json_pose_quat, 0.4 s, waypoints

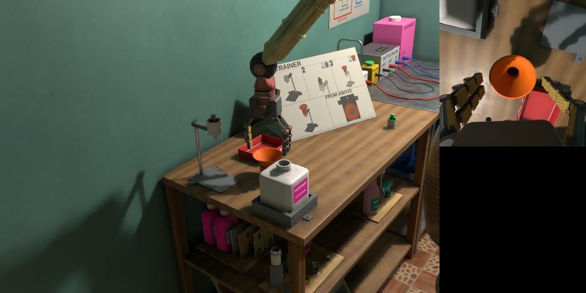R 644 209 100, -1 -1 -100, 97 24 -1, 114. Base. Camera -127 1242 761, 62 -65 -45, -75 -66 -9
{"arm": {"position": [0.644, 0.209, 0.100], "rotation": [0.001, -0.617, -0.787, 0.004], "gripper": 0.114}, "base": [0.000, 0.000, 0.000]}

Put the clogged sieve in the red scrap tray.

{"arm": {"position": [0.663, 0.233, 0.193], "rotation": [0.000, -0.780, -0.626, 0.003], "gripper": 0.074}}
